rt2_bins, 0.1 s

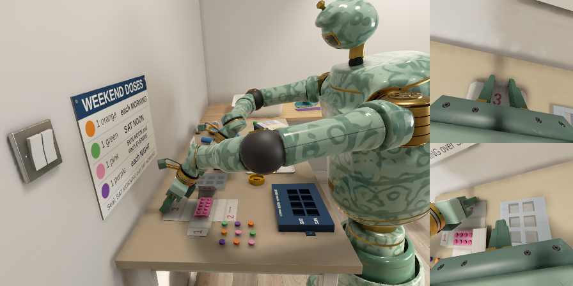R 598 -22 868, 59 22 -78, 14 -98 -17, 0. L 701 108 816, 61 -2 -79, -3 -100 0, 29. Base. Camera 434 831 1283, 12 -93 -34, -99 -10 -8

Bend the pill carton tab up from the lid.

0 128 128 128 128 128 128 255 122 128 128 128 128 128 191 128 128 128
